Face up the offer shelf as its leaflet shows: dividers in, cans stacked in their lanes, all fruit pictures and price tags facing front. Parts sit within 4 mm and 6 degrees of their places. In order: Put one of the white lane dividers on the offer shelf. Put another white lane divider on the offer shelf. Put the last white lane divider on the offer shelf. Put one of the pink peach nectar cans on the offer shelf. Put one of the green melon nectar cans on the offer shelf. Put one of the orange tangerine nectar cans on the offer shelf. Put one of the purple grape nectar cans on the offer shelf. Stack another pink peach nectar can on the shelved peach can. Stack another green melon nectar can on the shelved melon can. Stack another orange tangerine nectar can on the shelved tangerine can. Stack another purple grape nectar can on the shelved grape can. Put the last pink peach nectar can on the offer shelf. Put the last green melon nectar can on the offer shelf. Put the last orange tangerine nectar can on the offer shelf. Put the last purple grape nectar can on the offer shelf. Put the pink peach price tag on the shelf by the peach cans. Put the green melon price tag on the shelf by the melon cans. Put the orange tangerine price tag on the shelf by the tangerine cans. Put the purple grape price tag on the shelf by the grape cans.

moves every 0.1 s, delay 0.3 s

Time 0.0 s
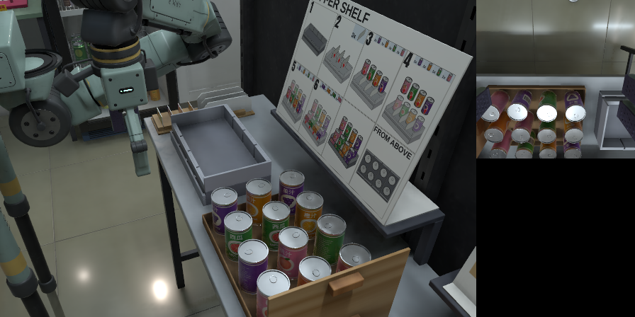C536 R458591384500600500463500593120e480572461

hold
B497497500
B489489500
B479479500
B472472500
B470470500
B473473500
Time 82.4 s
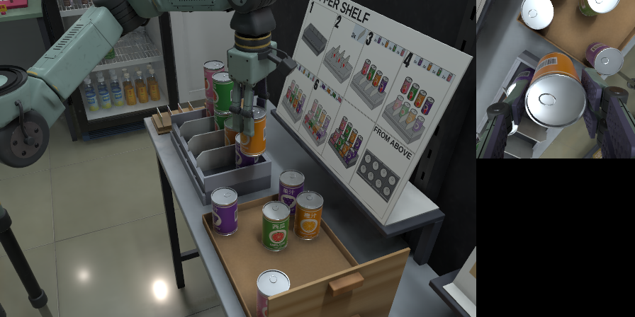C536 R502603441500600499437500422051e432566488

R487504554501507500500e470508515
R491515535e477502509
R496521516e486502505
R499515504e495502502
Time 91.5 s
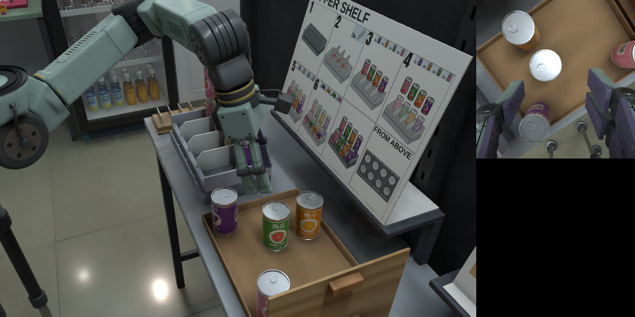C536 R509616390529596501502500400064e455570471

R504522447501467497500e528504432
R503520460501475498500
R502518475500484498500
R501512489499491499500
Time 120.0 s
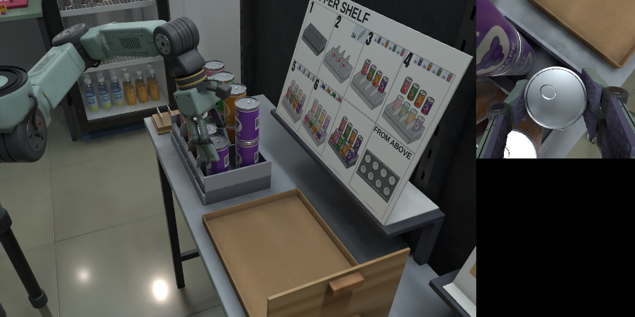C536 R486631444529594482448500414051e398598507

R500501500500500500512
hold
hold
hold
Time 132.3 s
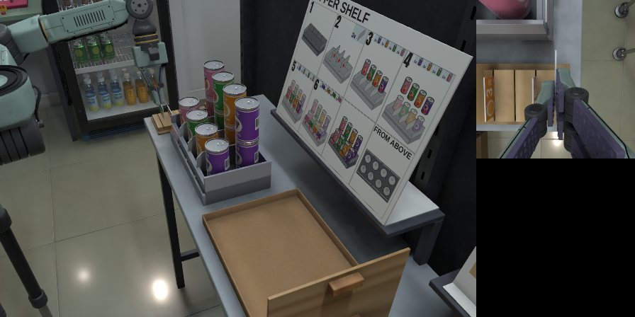C536 R445634506514596474407503463001e351592498

R522502448500500497500
R516513461499500497500
R510522478
R504525492
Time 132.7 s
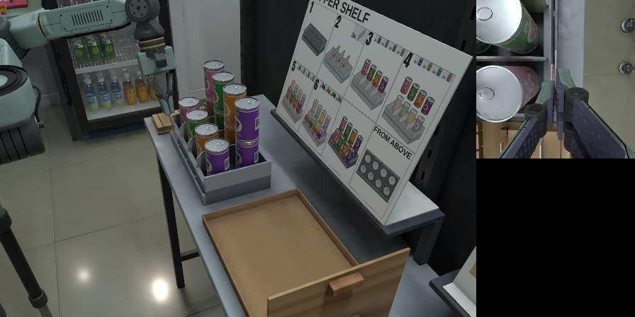C536 R455631483518595475407508463001e356589499

R501517499
hold
R500501500
hold
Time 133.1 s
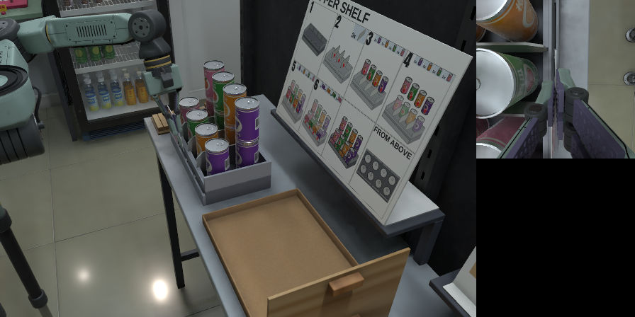C536 R458639476520595474408509463001e357593500

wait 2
R502502501
R503504502
R502505501
R501505501
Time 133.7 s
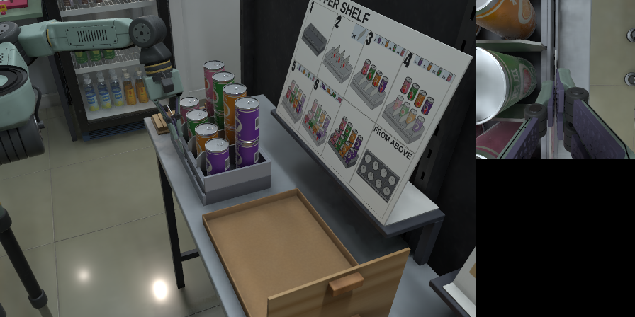C536 R458640476520595474408509463001e357594500

R500506500
R500506500
R500504500501500500500
R500501500
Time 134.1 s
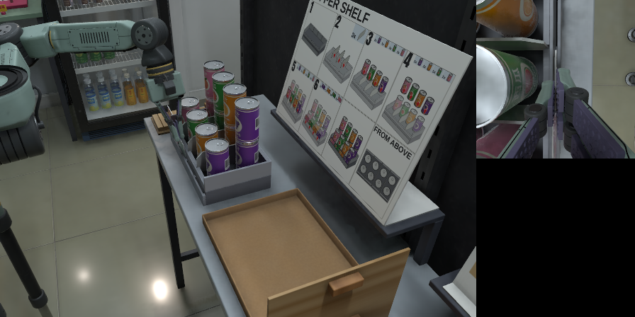C536 R459642476520595474408509463001e357595501

hold
hold
R500500500500500500514
hold
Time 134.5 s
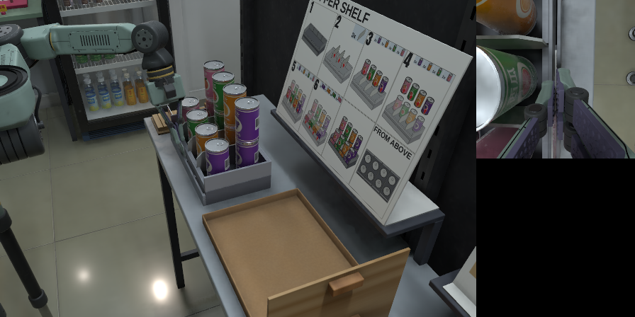C536 R459643476520595475408510463001e357595501

R500500500500500500505
hold
hold
hold
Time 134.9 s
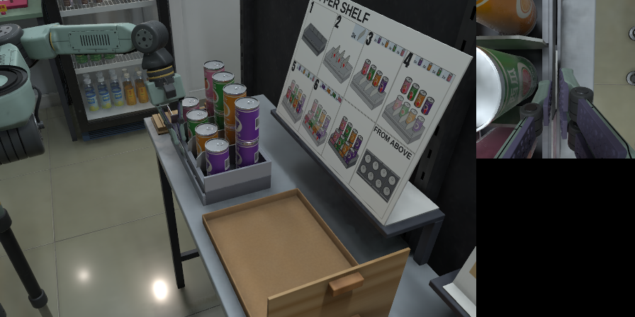C536 R459643476520595475408510463013e358595501

hold
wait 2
R503498501e502496501
R505496502e505494501
R504496502
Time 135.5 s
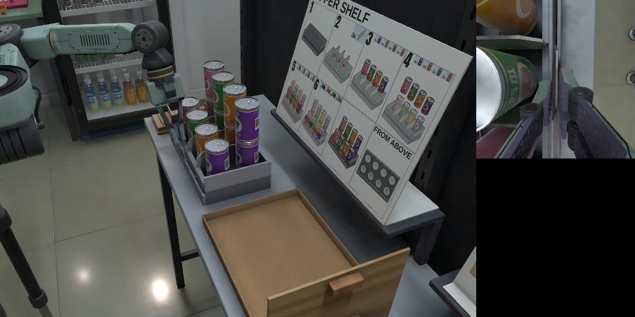C536 R459643476520595475408510463006e357595501

hold
R499499500
R498498499
R497492498
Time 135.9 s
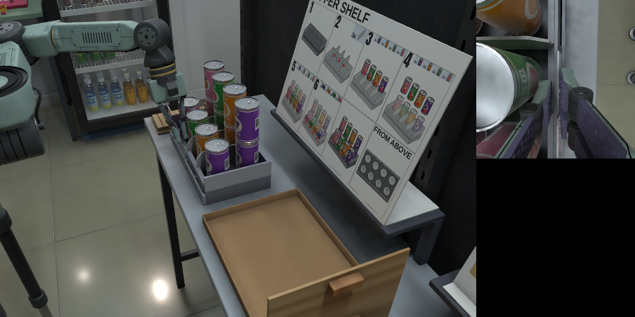C536 R460642477520595475408509463007e359593501

R497484498
R498473500
R500464501
R500458506499500501500
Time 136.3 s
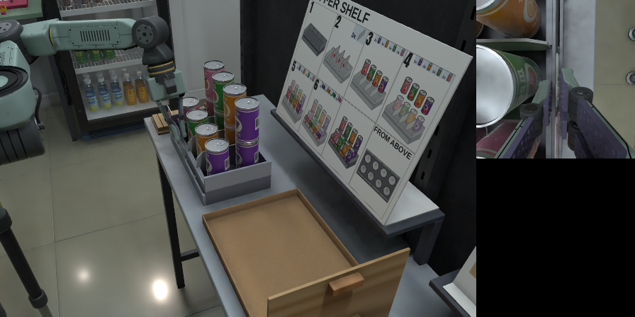C536 R459639476520595475408510463006e358592500

R501458514499500502503
R502473531499500502500
R503492548499501502503
R502509559498500503500
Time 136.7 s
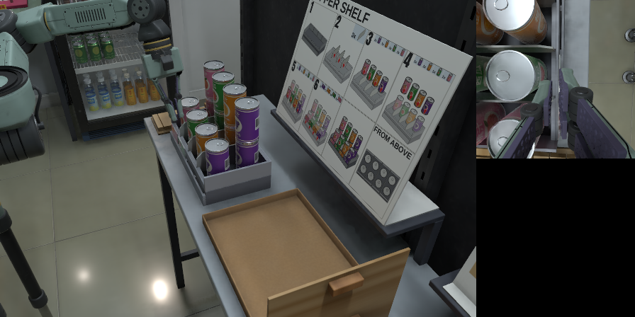C536 R459621480518595475408508463009e360585500

R502518563499500503500e513509506
R503522563500500503500e515508506
R503524563500500503503
R502528561500500503500
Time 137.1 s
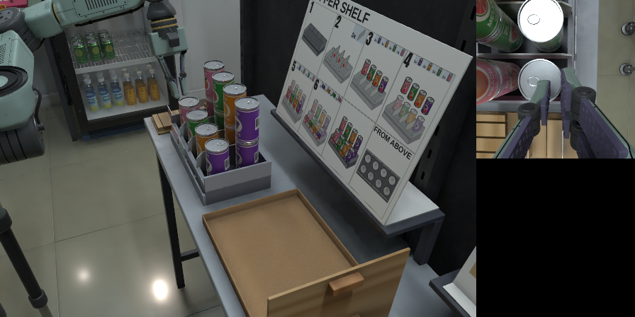C536 R460623501515595472407504463010e364587502

R502532554500500502500
R502532535
R501529519501500501500
R500518506
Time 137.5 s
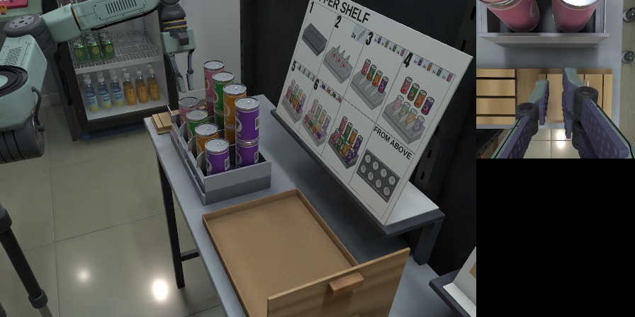C536 R461635528512595470407500463013e373592505

hold
hold
hold
R500508501
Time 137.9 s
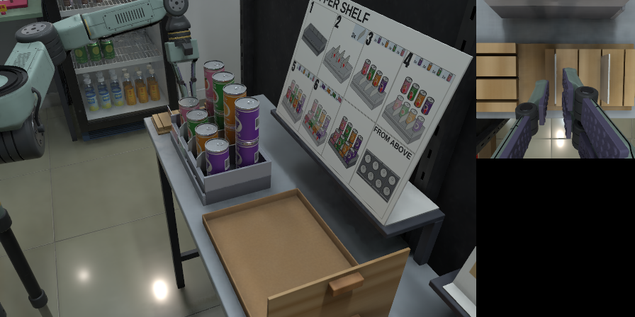C536 R461641530511595471407500463013e375595505

R500515501
R500517500
R500513499500499500486
R500508499
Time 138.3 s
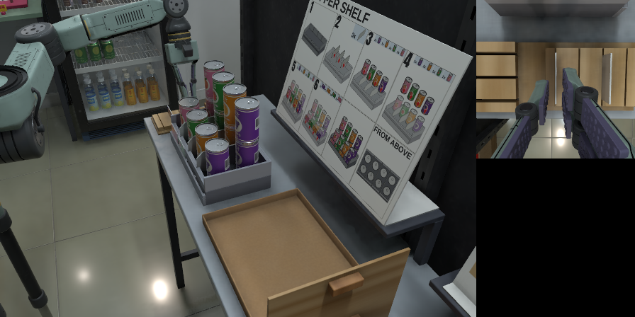C536 R461644530511595471407500463013e375597506

R500504500
hold
hold
R500486500
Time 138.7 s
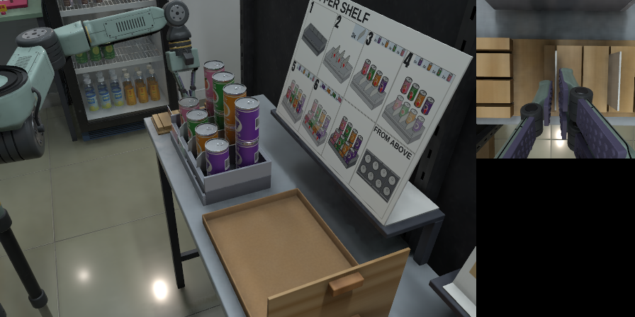C536 R461648530511595471407500462001e374599506

R498470498
R494455491501500499500
R488452481
R480464467500501498500
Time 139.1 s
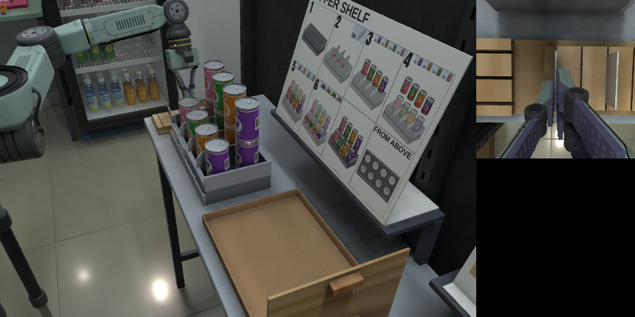C536 R460640529512595472407500462001e374596505

R475481455500501498500
R479493446
R488498440499500498500e471498489
R499501439499500498500
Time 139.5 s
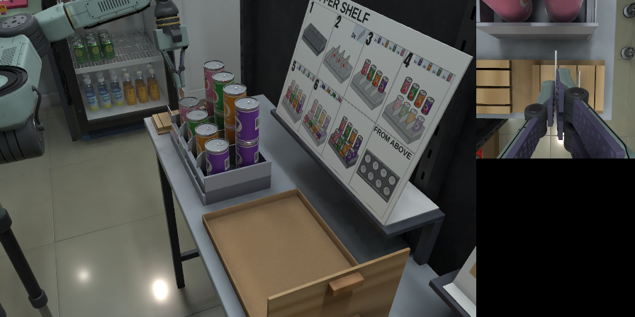C536 R453628518514595474407503463001e363589502

R508501437499500498500
R516501437500500498500
R521501439
R523503441499500498500
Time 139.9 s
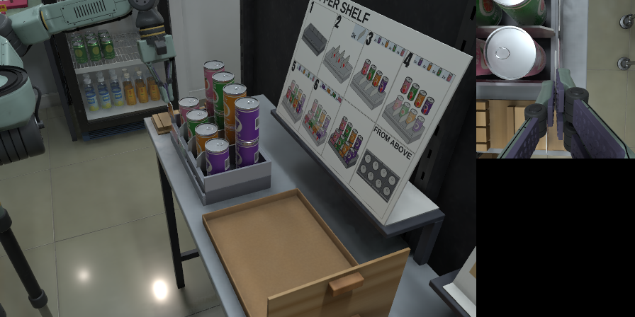C536 R453627489516595474408506462001e354588498

R523507443499501498500e524491507
R519515452499501498500
R514523465499500498500
R507526482
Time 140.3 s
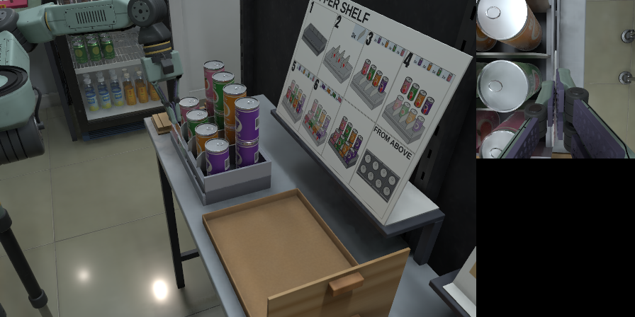C536 R461629468518595475408508463001e362584501

R503525493
R501516499
hold
hold
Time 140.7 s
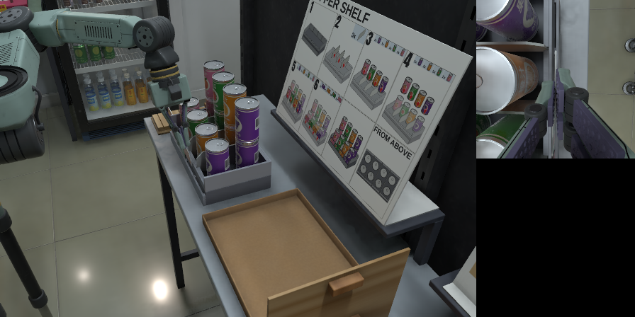C536 R465639459520595474408509463001e367587502

hold
R502502500501500500500
R503504501
R503506501
R501506500
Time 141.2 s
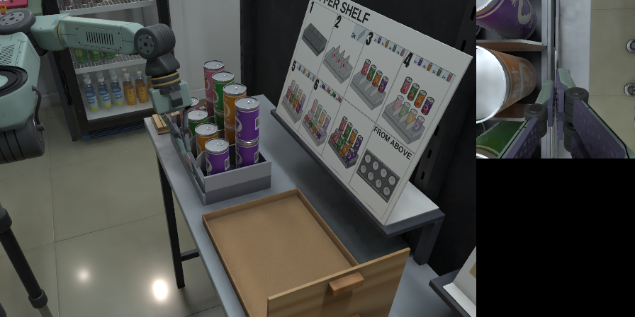C536 R465640459520595474408509463001e367587503

R500506500
R500505500
R500503500
hold
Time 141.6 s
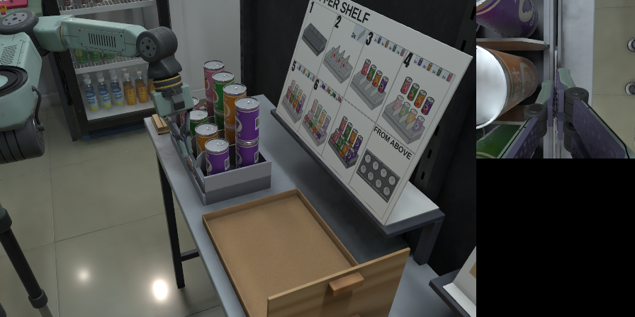C536 R466642459520595475408510463001e368588503

hold
hold
R500500500500500500514
hold
